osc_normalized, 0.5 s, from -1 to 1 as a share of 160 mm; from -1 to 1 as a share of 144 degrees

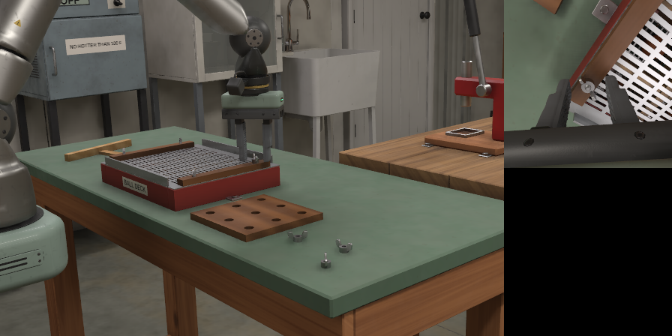R 524 -76 69, 0 0 -100, -61 79 0, 36. Base. Camera -276 -1129 369, 58 78 -24, 79 -61 -5

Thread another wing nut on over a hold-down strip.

[-0.187, -0.384, 0.172, -0.001, -0.001, 0.163, 0.45, 0.000, 0.000, 0.000]
